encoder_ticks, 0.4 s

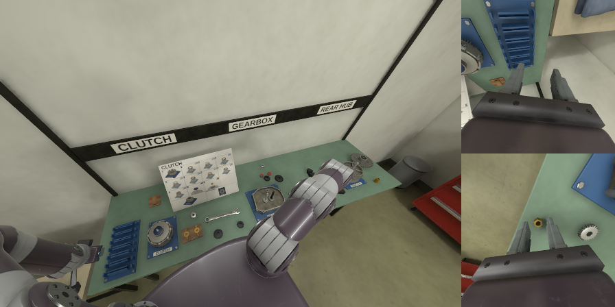R joints 78 67 21 66 0 27 -15, 152 -631 26, 0 2 -100, 89 45 1, 34. L joints 30 19 33 120 0 -20 -51, 385 375 207, 40 24 -88, 27 89 36, 54. Torso joints 833. Base. Camera 12 -39 902, 62 -32 -72, -47 -88 0
2939,2814,2286,2800,2049,2353,1877,34,2389,2270,2420,3415,2052,1818,1473,54,833,0,0,2048

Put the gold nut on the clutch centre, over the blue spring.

2940,2854,2283,2769,2055,2340,1886,34,2389,2270,2420,3415,2052,1818,1473,54,833,0,0,2048
